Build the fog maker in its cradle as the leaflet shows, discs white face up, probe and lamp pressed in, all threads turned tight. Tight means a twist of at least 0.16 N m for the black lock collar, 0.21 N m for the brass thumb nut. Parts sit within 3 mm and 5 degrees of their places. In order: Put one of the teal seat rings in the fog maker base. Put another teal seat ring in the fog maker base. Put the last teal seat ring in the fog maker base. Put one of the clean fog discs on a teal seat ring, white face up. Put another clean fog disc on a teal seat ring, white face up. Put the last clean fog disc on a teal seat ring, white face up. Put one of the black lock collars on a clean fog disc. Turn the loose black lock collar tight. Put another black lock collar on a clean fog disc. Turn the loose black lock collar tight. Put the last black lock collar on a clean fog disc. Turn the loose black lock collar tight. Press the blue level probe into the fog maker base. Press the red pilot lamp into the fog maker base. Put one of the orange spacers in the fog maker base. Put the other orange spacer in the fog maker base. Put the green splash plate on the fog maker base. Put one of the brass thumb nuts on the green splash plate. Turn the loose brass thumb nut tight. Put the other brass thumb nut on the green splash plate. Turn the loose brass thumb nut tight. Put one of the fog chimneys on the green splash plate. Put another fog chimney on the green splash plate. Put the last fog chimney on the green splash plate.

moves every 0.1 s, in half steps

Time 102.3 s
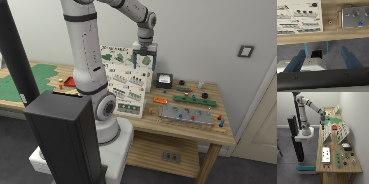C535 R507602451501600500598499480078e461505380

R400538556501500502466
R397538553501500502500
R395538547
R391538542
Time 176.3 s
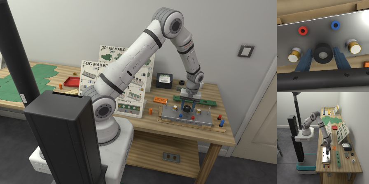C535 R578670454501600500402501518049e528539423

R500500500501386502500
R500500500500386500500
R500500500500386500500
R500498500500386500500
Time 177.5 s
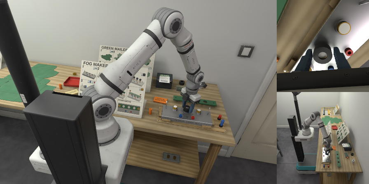C535 R578670454501600500558500419049e528539423

R499500498500386500500
R500500500498386501500
R500498500498386501500
R500498500500386500500
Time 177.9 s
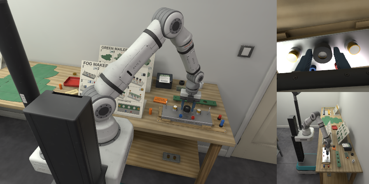C535 R578670454501600500597499474049e528539423

R500498500501388502500
R500500500501388502500
R500500500500390500500
R500500500500414500500
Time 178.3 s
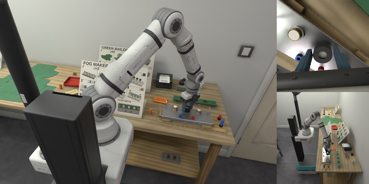C535 R578670454500600500582500558049e528539423

R500500500500444500500
R500500500500472500500
hold
hold
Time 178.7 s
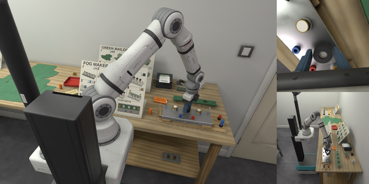C535 R578670454500600500563500577049e528539423

R500500500500502500460
R500500500500500500460
R500500500500500500460
R500500500500500500460
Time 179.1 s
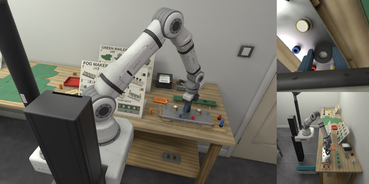C535 R578670454500600500563500577041e528539423

R500500500500506500490
R500500500500540500490
R500500500500580500490
R500500500500604500500
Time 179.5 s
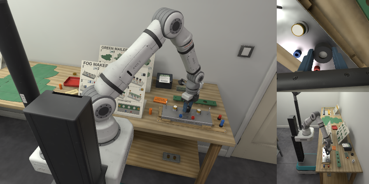C535 R578670454500600500581500558041e528539423

R500500500500610500500
R500500500499612498500
R500500500499612498500
R502500499499612498500
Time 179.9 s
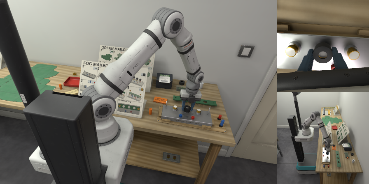C535 R578670454500600500600500495041e528539423

R502500499499610498500
R502500499499610498500
R502500499499612498500
R502500499499612498500
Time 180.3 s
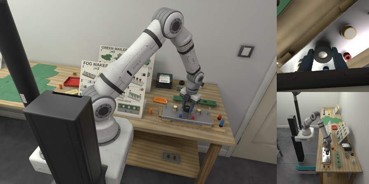C535 R578670454500600501560501420041e528539423

R502500499498612499500
R502500499498610499500
R504500499498610499500
R504500499498612499500
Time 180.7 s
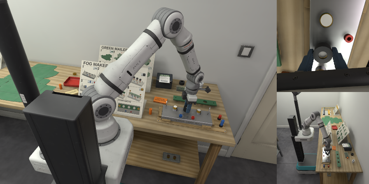C535 R578670454500600501488501401041e528539423

R503500497498612501500
R503500497498612501500
R503500497498610501500
R503500497498610501500
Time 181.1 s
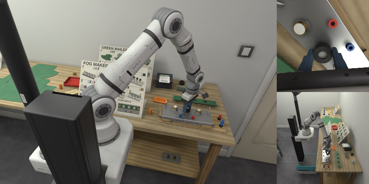C535 R578670454500600501422501438041e528539423

R501500498498612501500
R501500498498612501500
R501500498498612501500
R501500498498610501500
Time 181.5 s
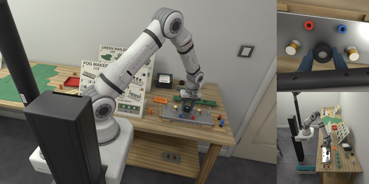C535 R578670454501600501401501510041e528539423

R501500498498608501500
R501500498500594500500
R501500498500576500500
R499500498500544500500
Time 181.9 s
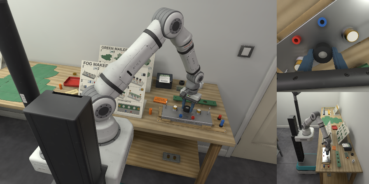C535 R578670454501600500424500565041e528539423

R499500498500518500500
hold
hold
R499500498500500500510
R499500498500500500508
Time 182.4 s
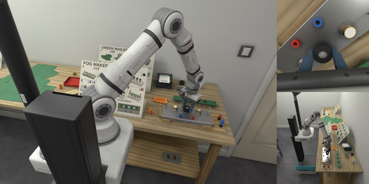C535 R578670454501600500433500575041e528539423

hold
hold
R500498500500494500500
R500498500500460500500
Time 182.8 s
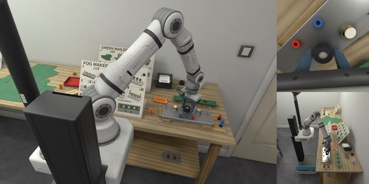C535 R578670454501600500433500574049e528539423

R500498500500418500500
R500500500500392500500
R500500500500386500500
R500500500499386502500
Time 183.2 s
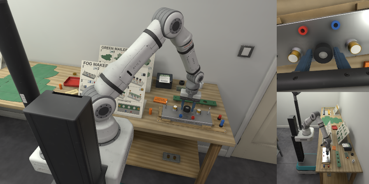C535 R578670454501600500402501518049e528539423

R500500500499386502500
R500500500500386500500
R500500500500386500500
R499500498500388500500
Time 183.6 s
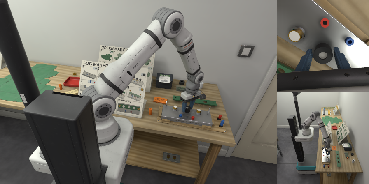C535 R578670454501600500418500443049e528539423

R500500500501388502500
R500500500501386502500
R500498500500386500500
R500500500500386500500
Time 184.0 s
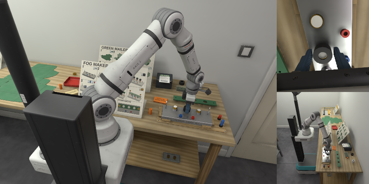C535 R578670454500600500473500404049e528539423

R500500500500386500500
R500500500500386500500
R500500500500386500500
R500498500500386500500
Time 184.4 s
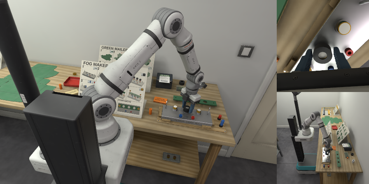C535 R578670454501600500550500413049e528539423

R500500500501386502500
R500500500500388500500
R499500498500388500500
R500498500500386500500
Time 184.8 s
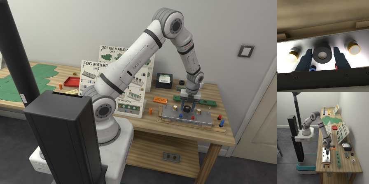C535 R578670454501600500599500483049e528539423

R500498500500386500500
R500500500500386500500
R500500500500390500500
R500500500500414500500
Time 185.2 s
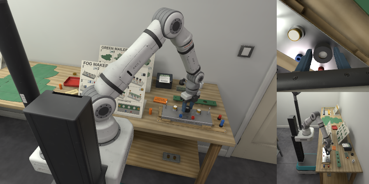C535 R578670454500600500581500558049e528539423

R500500500500444500500
R500500500500472500500
hold
hold
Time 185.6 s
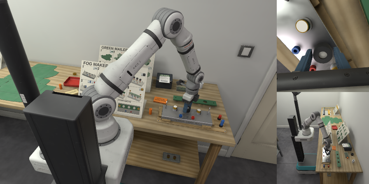C535 R578670454500600500563500577049e528539423

R499500498500502500460
R499500498500500500460
R500500500500500500460
R500500500500500500460
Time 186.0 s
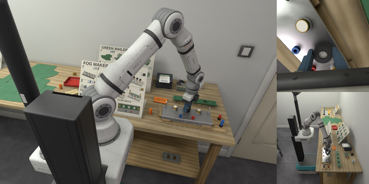C535 R578670454500600500563500577041e528539423

R500500500500506500490
R500500500500540500490
R500500500500580500490
R500500500500604500500
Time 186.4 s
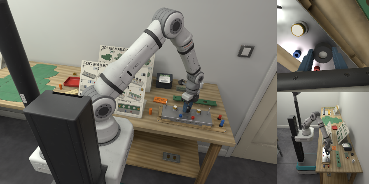C535 R578670454500600500581500558041e528539423

R500500500500610500500
R500500500500612500500
R500500500500612500500
R500500500500612500500
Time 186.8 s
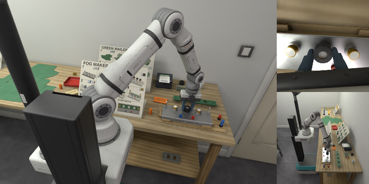C535 R578670454500600500599500485041e528539423

R502500499500610500500
R502500499500610500500
R502500499499612498500
R502500499498612501500
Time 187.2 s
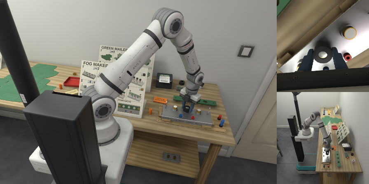C535 R578670454500600501561500420041e528539423

R502500499500612500500
R504500499499612498500
R504500499499612498500
R504500499498610499500
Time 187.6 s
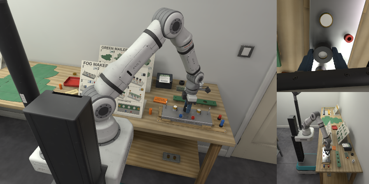C535 R578670454500600501487501401041e528539423

R504500499498610499500
R503500497498612499500
R503500497498612499500
R503500497498612501500
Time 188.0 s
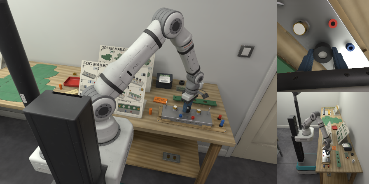C535 R578670454500600501428501431041e528539423

R503500497498610501500
R501500498498610501500
R501500498498612501500
R501500498498612501500
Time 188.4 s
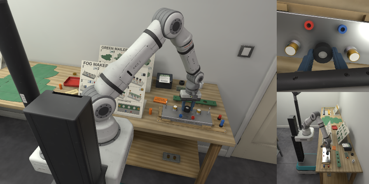C535 R578670454500600501400500500041e528539423

R501500498498610501500
R501500498500594500500
R501500498500574500500
R499500498500544500500
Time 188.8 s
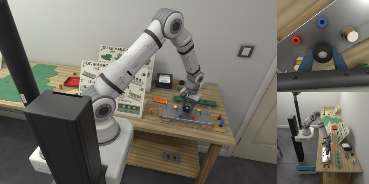C535 R578670454500600501427500569041e529539423

hold
hold
hold
R499500498500500500510
R499500498500500500508
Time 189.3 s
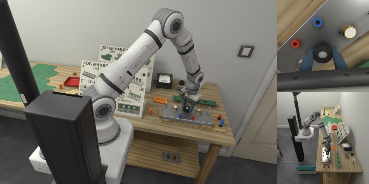C535 R578670454500600501433500574041e529539423

hold
hold
R500498500500480500500
R500498500500438500500
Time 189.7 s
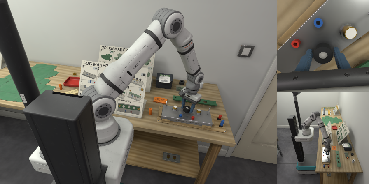C535 R578670454500600500430500572049e529539423

R500498500500404500500
R500500500500388500500
R500500500500388500500
R500500500500386500500
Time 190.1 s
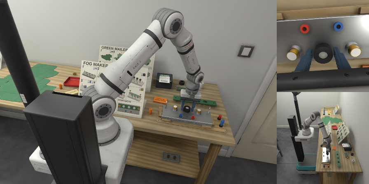C535 R578670454500600500402500518049e528539423

R500500500500386500500
R500500500500386500500
R500500500500388500500
R499500498498388501500
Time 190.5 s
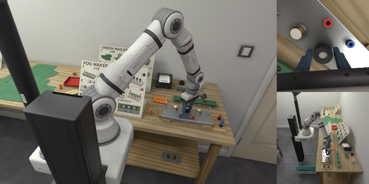C535 R578670454501600500424501435049e528539423

R499500498498388501500
R500500500501386502500
R500500500501386502500
R500500500500386500500
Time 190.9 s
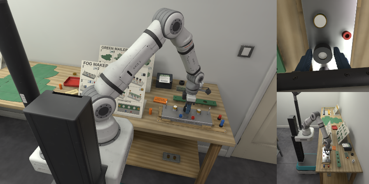C535 R578670454500600500492500400049e529539423

R500500500500386500500
R500498500500388500500
R500500500500388500500
R500500500500386500500
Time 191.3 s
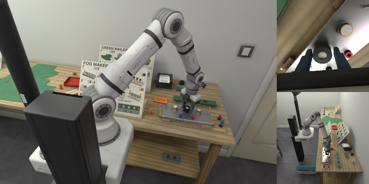C535 R578670454500600500557500418049e528539423

R500500500500386500500
R500498500500388500500
R500500500500388500500
R500500500500386500500
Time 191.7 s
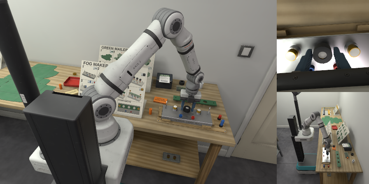C535 R578670454501600500600499492049e528539423

R500500500498386501500
R500498500500386500500
R500500500500400500500
R499500498500430500500
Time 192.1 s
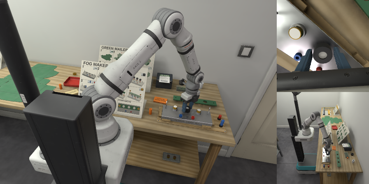C535 R578670454501600500578499563049e528539423

R500500500500460500500
hold
R500500500500496500500
hold
R500500500500500500460
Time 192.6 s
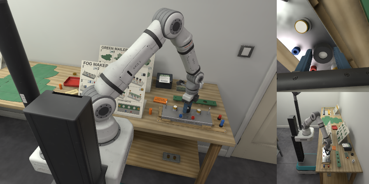C535 R578671454500600500565500576049e529539423

R500498500500500500460
R500498500500500500460
R500498500500500500490
R500498500500520500490
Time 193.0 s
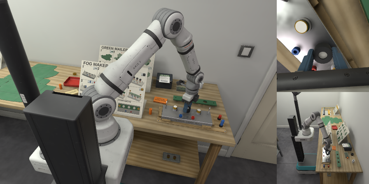C535 R578670454500600500565500576041e529539423

R500500500500562500490
R500500500500596500500
R500500500500610500500
R500500500500612500500
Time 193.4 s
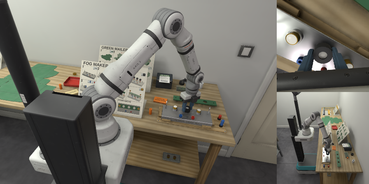C535 R578671454500600500595500530040e529539423

R500500500500612500500
R502500499500614500500
R502500499500614500500
R502500499499612498500
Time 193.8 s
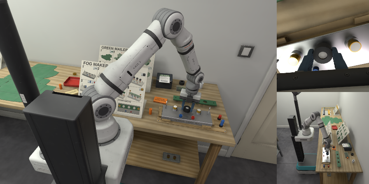C535 R578671454500600500589500454040e529539423

R502500499499612498500
R502500499500612500500
R502500499500614500500
R502500499499614498500
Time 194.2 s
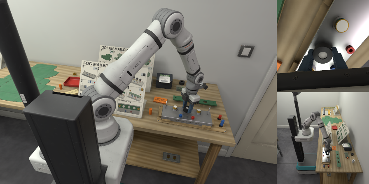C535 R578671454500600501540501408040e529539423

R502500499498612499500
R502500499498612501500
R502500499500612500500
R501500498499614498500
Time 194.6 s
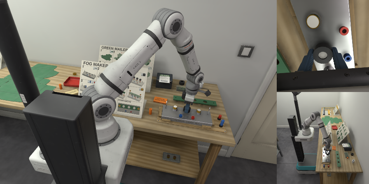C535 R578671454500600501455501411040e529539423

R501500498498614499500
R501500498498612501500
R501500498500612500500
R501500498500612500500
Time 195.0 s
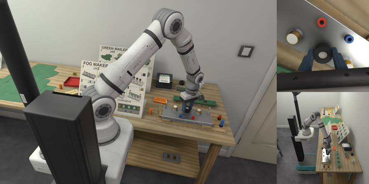C535 R578671454500600501409501459040e529539423

R501500498498614501500
R501500498498604501500
R501500498500586500500
R501500498500560500500
